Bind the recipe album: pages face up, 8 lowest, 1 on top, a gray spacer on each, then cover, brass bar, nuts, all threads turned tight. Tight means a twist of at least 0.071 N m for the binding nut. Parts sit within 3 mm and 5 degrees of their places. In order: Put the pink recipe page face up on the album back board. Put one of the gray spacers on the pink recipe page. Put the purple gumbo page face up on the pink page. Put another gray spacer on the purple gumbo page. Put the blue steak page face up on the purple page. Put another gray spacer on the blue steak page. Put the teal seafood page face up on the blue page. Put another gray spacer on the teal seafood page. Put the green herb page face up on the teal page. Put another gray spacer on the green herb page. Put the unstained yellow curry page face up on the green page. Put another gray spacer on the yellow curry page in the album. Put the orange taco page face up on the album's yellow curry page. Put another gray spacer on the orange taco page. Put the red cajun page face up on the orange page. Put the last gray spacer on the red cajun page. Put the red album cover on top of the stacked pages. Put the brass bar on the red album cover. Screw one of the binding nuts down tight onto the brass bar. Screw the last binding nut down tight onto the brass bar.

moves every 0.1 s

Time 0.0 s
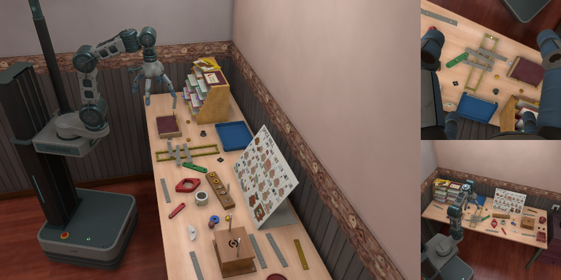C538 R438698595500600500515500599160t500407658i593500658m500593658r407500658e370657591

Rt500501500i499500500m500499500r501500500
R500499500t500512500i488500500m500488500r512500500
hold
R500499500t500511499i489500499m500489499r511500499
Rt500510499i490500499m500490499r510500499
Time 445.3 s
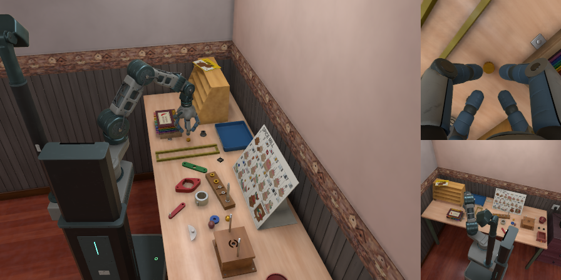C538 R472778632499600500480500598040t500471658i530500657m500529658r471500657e426673593

R501502499
hold
R500500500
hold
hold
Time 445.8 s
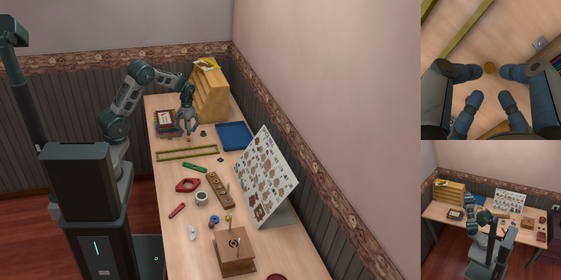C538 R473778632499600500478500597040t500471658i530500657m500529658r471500657e426673593

R500506500
R501512500
R501519499
R501522499
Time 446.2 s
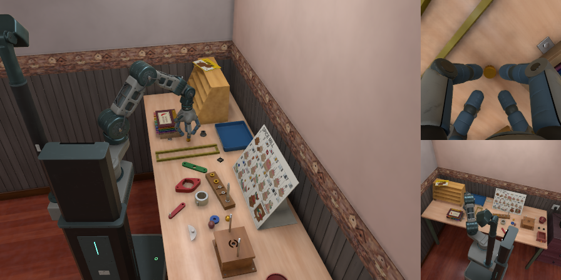C538 R473784632499600500478500597040t500471658i530500657m500529658r471500657e428675595

R501522499
R501519500
R500515500
R500511500
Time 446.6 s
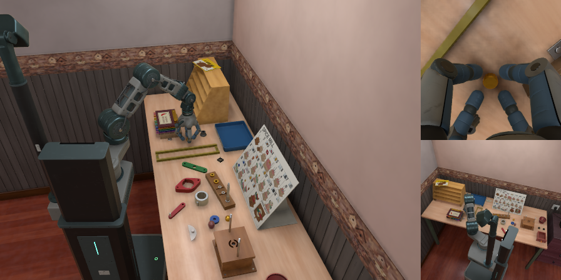C538 R473792632499600500478500598040t500471658i530500657m500529658r471500657e431679597

R500508499
R500505500
R500505500
Rt500505500i495500500m500495500r505500500
hold
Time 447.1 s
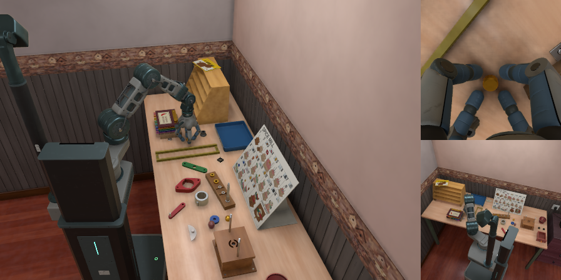C538 R473793632500600500478500598039t500471658i529500657m500529657r471500657e432679598

hold
R499505500500499500500t500505500i495500500m500495500r505500500
Rt500505500i495500500m500495500r505500500
R499505500500500500500t500505500r505500500
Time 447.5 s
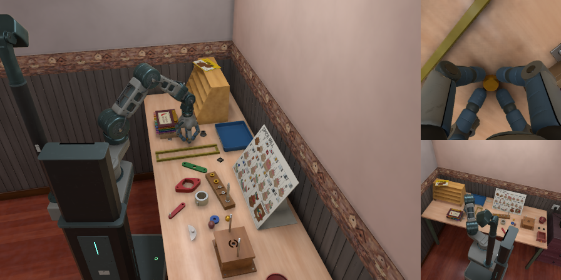C538 R473793631500600500477500597028t500477658i523500657m500524657r478500657e432679597

Rt500505500i495500500m500495500r505500500
Rt500505500i496500500m500495500r505500500
Rt500505500i495500500r501500500
Rt500501499i499500499m500499499r502500499
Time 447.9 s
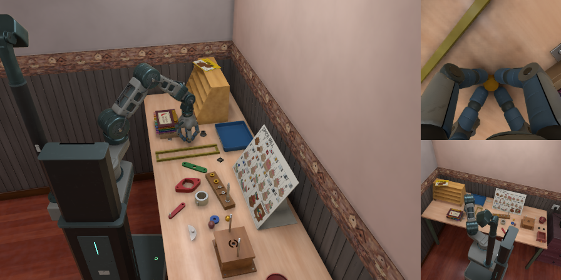C538 R473793631500600500478500597021t500481658i520500658m500520658r481500658e432679597

R499505500t500504498i494500497m500495497r507500497
Rt500505497i492500496m500492496r510500496
Rr509500497
Rr508500497
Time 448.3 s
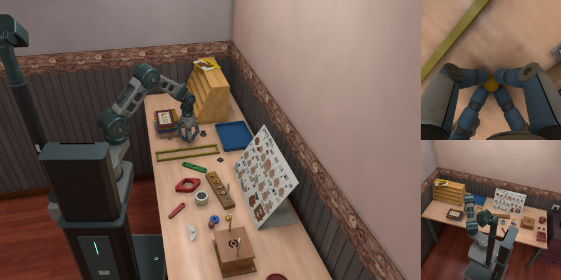C538 R473793631500600500478500597019t500481657i520500657m500519657r482500657e432679597

hold
R499500500
R499495500
R500486500
R500477500
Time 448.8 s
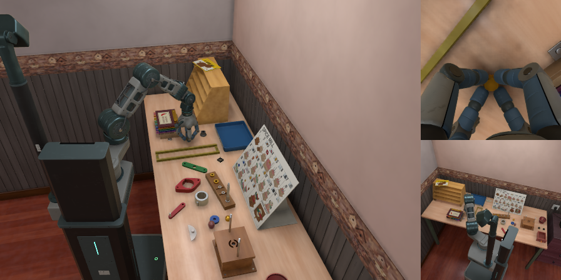C538 R473790631500600500477500597019t500481657i520500657m500519657r482500658e431678597

R500469500
R500463501
R498461503500499500500
R496464506500497500500
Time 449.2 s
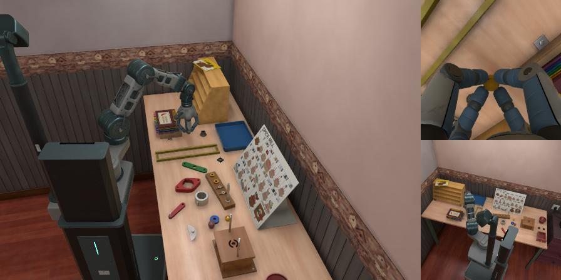C538 R473776632500600500477500597019t500481657i520500657m500519657r482500658e426672593

R493470513500493501500
R490476519500490501500
R485484526500487500500
R482490532500484500500
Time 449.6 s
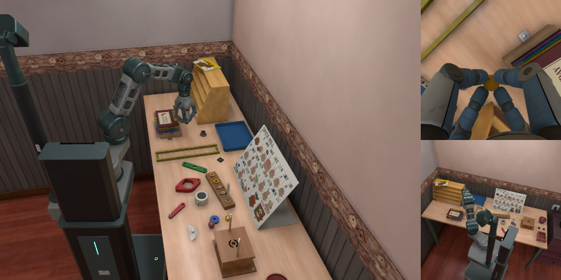C538 R469765639500600500464500593019t500481657i520500657m500519657r482500658e421670593

R480494536500482500500
R480496537500481500500
R478497537500481500500
R478497537500481500500
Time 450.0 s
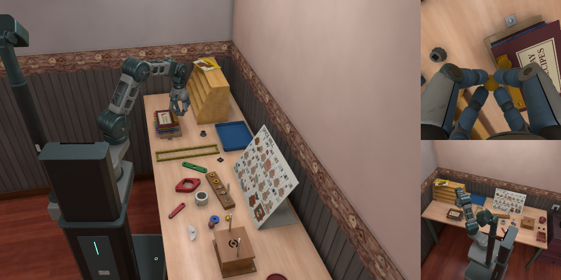C538 R460763655500600500440500580019t500481657i520500657m500519657r482500658e419673601

R479497537500481500500
R480497536500482500500
R482498531501484500500
R485498525501487500500
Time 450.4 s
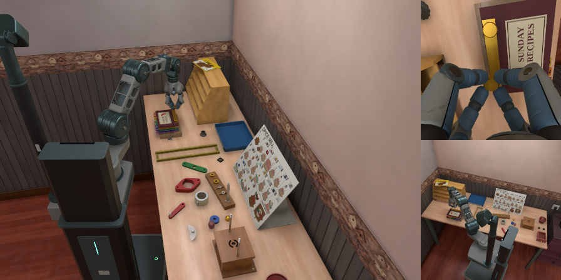C538 R452762670500600500421501562019t500481657i520500657m500519657r482500658e418679609

R490498518500491500500
R493499513500494500500
R496500507501496500500m500494497r508500495
R499499502
